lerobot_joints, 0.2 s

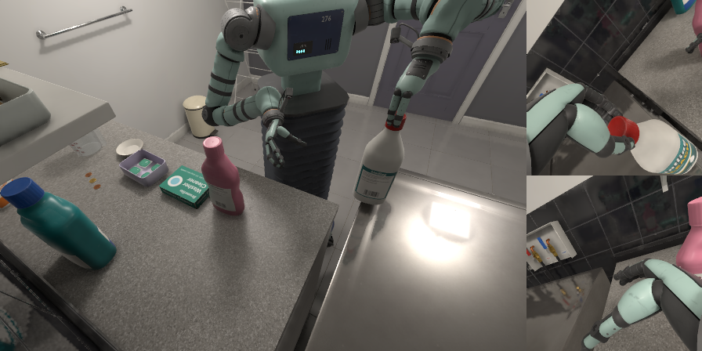R joints -2 29 -25 140 -1 -82 146, 416 -197 204, 79 49 -38, 53 -85 0, 81, tips 13 -11 103, 18 88 105, 3 90 105. L joints 94 41 -70 85 109 -71 36, 525 -11 340, 0 0 -100, -65 76 0, 27, tips 12 -15 104, 17 -55 105, 3 -56 105. Torso joints 396. Camera 892 -381 644, -68 14 -72, 26 96 -6
{"right_j1.pos": -2.0, "right_j2.pos": 28.6, "right_j3.pos": -25.4, "right_j4.pos": 139.8, "right_j5.pos": -1.0, "right_j6.pos": -82.1, "right_j7.pos": 145.9, "right_grip.pos": 100, "right_thumb_x.pos": 12.9, "right_thumb_y.pos": -10.6, "right_thumb_z.pos": 102.9, "right_index_x.pos": 17.8, "right_index_y.pos": 88.0, "right_index_z.pos": 104.6, "right_middle_x.pos": 3.3, "right_middle_y.pos": 89.5, "right_middle_z.pos": 105.1, "left_j1.pos": 94.2, "left_j2.pos": 40.7, "left_j3.pos": -69.9, "left_j4.pos": 84.9, "left_j5.pos": 108.7, "left_j6.pos": -70.8, "left_j7.pos": 36.5, "left_grip.pos": 34, "left_thumb_x.pos": 12.4, "left_thumb_y.pos": -15.4, "left_thumb_z.pos": 104.4, "left_index_x.pos": 16.9, "left_index_y.pos": -54.8, "left_index_z.pos": 105.4, "left_middle_x.pos": 3.4, "left_middle_y.pos": -55.9, "left_middle_z.pos": 105.3, "t1.pos": 396.0}

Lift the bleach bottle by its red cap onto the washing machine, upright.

{"right_j1.pos": -2.0, "right_j2.pos": 28.5, "right_j3.pos": -25.5, "right_j4.pos": 139.8, "right_j5.pos": -1.1, "right_j6.pos": -82.2, "right_j7.pos": 145.9, "right_grip.pos": 100, "right_thumb_x.pos": 12.9, "right_thumb_y.pos": -11.3, "right_thumb_z.pos": 103.5, "right_index_x.pos": 18.0, "right_index_y.pos": 89.5, "right_index_z.pos": 103.9, "right_middle_x.pos": 3.3, "right_middle_y.pos": 90.0, "right_middle_z.pos": 105.0, "left_j1.pos": 94.0, "left_j2.pos": 45.9, "left_j3.pos": -71.6, "left_j4.pos": 86.0, "left_j5.pos": 107.3, "left_j6.pos": -71.1, "left_j7.pos": 41.0, "left_grip.pos": 15, "left_thumb_x.pos": 15.0, "left_thumb_y.pos": -47.2, "left_thumb_z.pos": 93.5, "left_index_x.pos": 16.8, "left_index_y.pos": -34.6, "left_index_z.pos": 97.4, "left_middle_x.pos": 3.3, "left_middle_y.pos": -45.4, "left_middle_z.pos": 100.9, "t1.pos": 396.0}
